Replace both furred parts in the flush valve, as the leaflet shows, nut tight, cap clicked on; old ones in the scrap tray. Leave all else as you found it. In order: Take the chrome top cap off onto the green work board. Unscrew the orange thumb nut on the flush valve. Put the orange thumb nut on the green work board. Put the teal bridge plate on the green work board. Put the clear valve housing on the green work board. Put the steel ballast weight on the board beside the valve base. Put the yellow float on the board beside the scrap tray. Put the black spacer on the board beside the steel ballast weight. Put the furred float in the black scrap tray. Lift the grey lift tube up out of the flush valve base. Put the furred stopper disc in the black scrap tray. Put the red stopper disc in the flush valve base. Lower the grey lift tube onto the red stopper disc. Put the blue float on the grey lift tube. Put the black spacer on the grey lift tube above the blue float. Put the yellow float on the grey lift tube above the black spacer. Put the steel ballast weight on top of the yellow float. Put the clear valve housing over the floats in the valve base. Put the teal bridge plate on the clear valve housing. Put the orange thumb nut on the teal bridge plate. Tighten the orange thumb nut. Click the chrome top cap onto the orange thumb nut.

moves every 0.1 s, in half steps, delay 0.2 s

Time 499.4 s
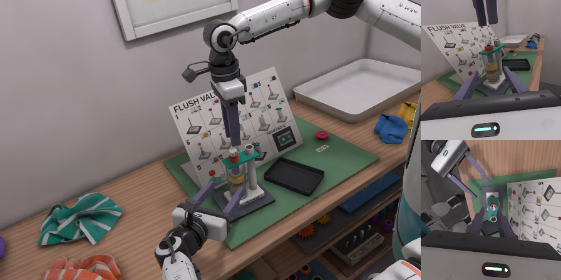C533 R499610413500600500481500598036e571535432 L491638399541521589591500458075e493596276

R497518505500526500500
R498512501500516500500
hold
R500502500500502500500
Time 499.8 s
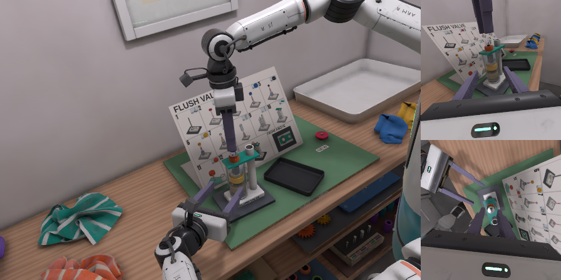C533 R498614414500600500503500600036e570536432 L491638399541521589591500458075e493596276

hold
hold
hold
Re500508508
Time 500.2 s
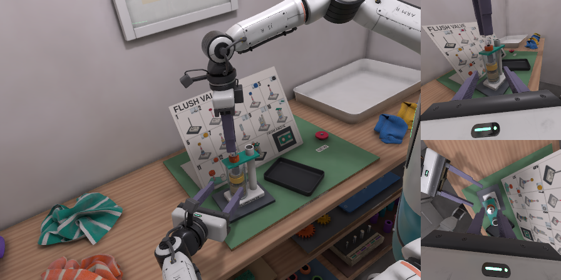C533 R498615414500600500505500600036e570536432 L491638399541521589591500458075e493596276

Re499524519
Re496534524
Re496538522
Re495540520
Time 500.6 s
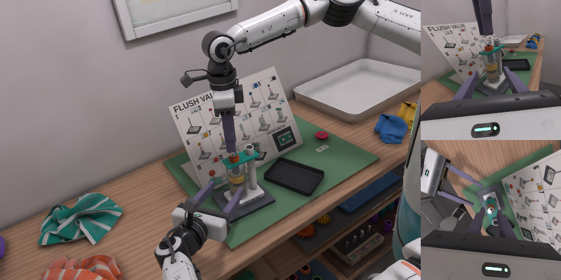C533 R498615414500600500505500600036e570540435 L491638399541521589591500458075e493596276

Re497540518
Re497530511
hold
hold
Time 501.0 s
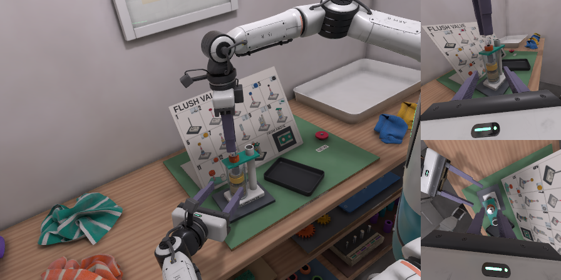C533 R498615414500600500505500600036e569548439 L491638400541521589591500458075e493596276

R500502500 L501500502
R502514499 L506502515
R502528499 L515506533
R502530499 L526512555
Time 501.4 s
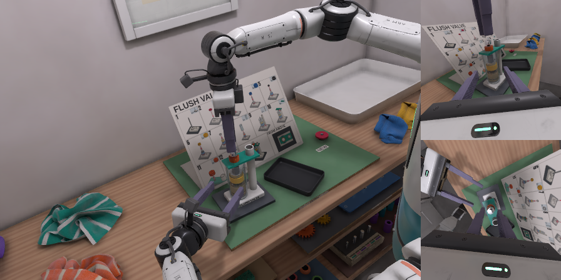C533 R498616414500600500505500600036e569549439 L492638401541521589591500458075e493596277

R500524500 L533514568
R500512500 L529512560
L519508540
R499500498 L510504520
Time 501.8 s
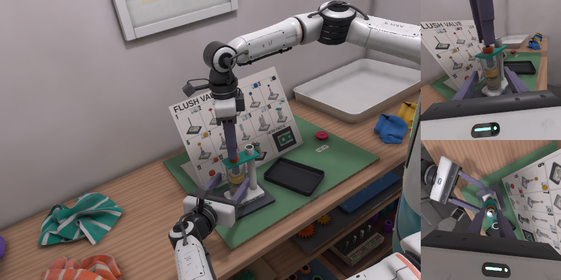C533 R498621414500600500505500600036e569551440 L498641414541521589591500458075e493600287

hold
hold
R500500500500500500464 L499500498500500500477
hold
hold
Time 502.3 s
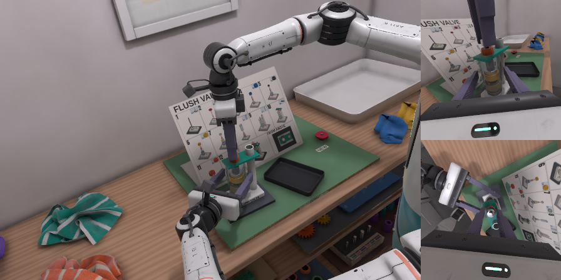C533 R498621414500600500505500600036e569551440 L499641416541521589591500458075e493601289

hold
hold
hold
hold
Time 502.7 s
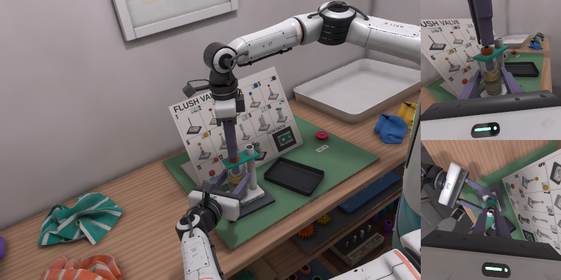C533 R498621414500600500505500600021e569551440 L499641416541521589591500458056e493601289

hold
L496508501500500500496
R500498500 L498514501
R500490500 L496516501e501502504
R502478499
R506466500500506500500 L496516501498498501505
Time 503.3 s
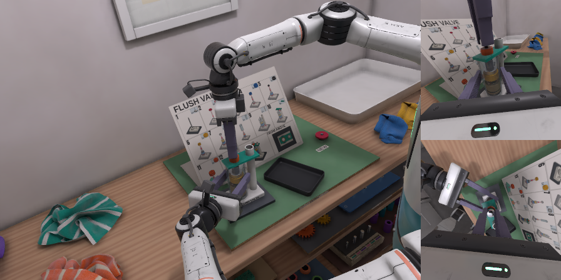C533 R498621414500600500505500600021e569551440 L499641416542520589591500458056e493601290

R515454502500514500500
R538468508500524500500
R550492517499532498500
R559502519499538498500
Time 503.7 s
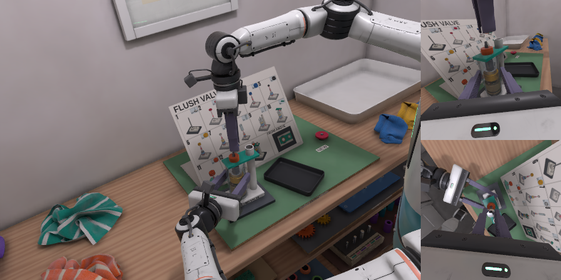C533 R502614414499600500516500599023e572547442 L499641416542520589591500458056e493601290

R563508518499538498500
R561514518499538498500
R561516518499538498500
R561518517499538498500
